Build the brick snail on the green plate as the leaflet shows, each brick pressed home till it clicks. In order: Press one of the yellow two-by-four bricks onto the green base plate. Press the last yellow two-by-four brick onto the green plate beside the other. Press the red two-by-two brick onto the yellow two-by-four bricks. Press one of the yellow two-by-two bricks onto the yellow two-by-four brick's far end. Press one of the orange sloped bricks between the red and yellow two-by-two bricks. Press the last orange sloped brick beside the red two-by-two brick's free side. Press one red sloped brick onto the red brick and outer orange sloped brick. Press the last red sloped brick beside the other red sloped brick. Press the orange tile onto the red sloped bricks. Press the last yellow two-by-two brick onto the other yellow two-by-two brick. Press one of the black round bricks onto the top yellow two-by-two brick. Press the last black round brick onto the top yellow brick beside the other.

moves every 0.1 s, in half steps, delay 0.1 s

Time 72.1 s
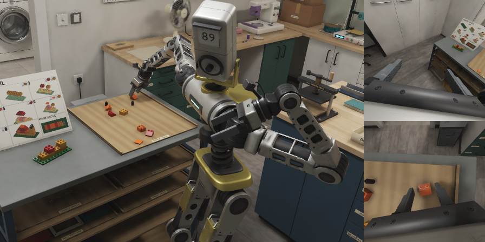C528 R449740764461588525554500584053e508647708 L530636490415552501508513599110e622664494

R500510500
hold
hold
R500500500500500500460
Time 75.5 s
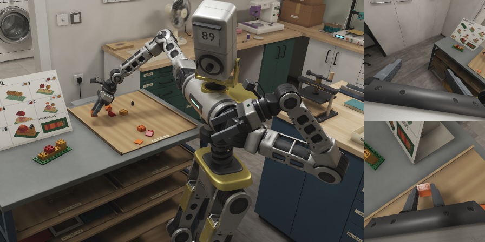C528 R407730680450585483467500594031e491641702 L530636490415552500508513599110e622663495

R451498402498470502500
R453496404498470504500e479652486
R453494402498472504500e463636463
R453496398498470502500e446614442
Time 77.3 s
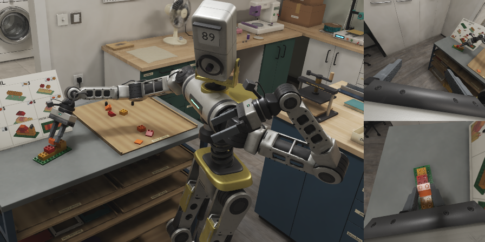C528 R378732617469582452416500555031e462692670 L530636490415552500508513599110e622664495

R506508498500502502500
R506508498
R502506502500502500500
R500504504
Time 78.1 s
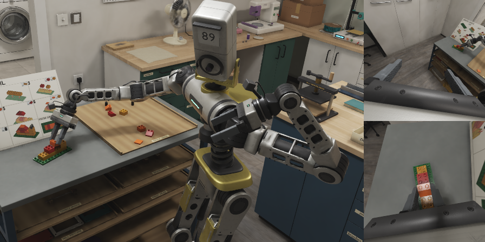C528 R379734617467582453417500556031e463693671 L530636490415552500508513599110e622664495

R498512498517500489500
R498510496515500489500
R500510498511500493500
hold
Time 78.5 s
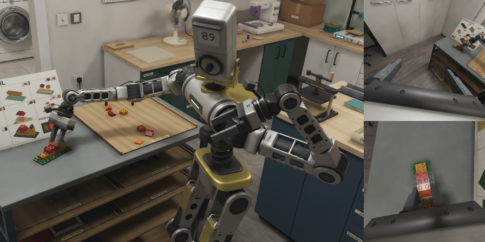C528 R378737617473588460417500556031e460692667 L530636489415552500508513599110e622664495

hold
hold
R500504500
R500510500500498498500
R502518500502498496500
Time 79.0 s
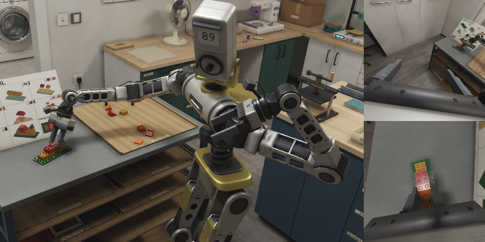C528 R378737617473588461417500556031e459692666 L530636490415552500508513599110e622664495

R504524502
R504532502502500496500
R506532502
R506532502504500494500
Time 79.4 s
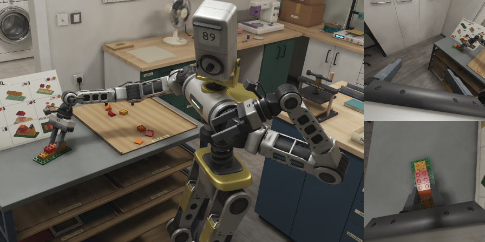C528 R378739617474588461417500556031e459692666 L530636490414552501508513599110e622664495

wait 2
R502518502502500496500
R500506500500500498513
R500502500500500500500
hold
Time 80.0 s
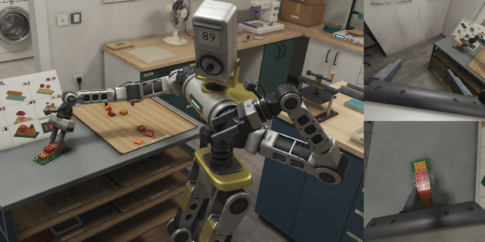C528 R378739617474589461417500556042e459692666 L530636490415552500508513599110e622664495

hold
R500496500
R500486502
R503472510
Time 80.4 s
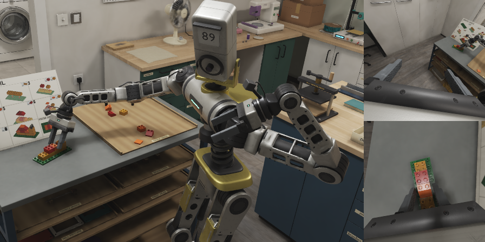C528 R378739617474588461417500556044e459692666 L530636490415552500508513599110e622663494

R513460539500508500500
R523460566502514498500
R531476589502518498500
R535490597500518500500
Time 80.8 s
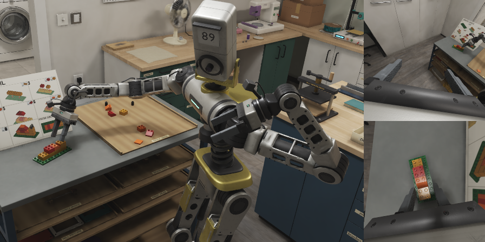C528 R381731625472589464420500560044e462689674 L530636490415552501508513599110e622664495

R537498601500518500500
R537498601500520498500
R537498601500520498500
R537500601500518498500
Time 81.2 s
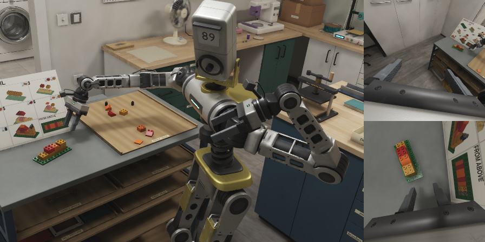C528 R389730646468589468430500571044e474683690 L530636490415552501508513599110e622664495

R536500603500518498500
R536500603502518498500
R537500601502518498500
R537498599500518498500
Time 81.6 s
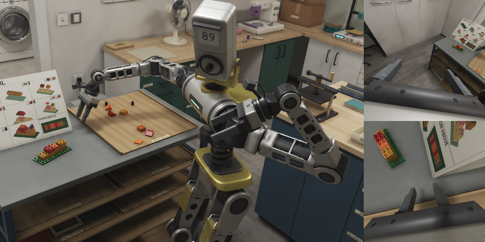C528 R397730668465590473440500580044e485669701 L530636490415552501508513599110e622664495

R537498601500518498500
R535498601502520500500
R536498603502520500500
R536498603500520498503
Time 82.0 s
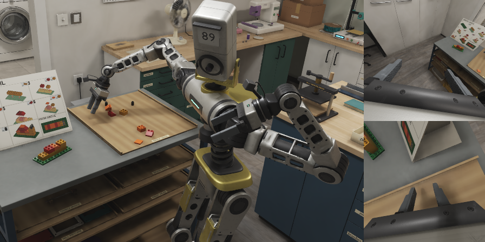C528 R405730690462590479452500588044e490648703 L530636490415552500508513599110e622664495

R537498601500518498500
R537500601500518498500
R537504597500518498500
R533510589500518498500
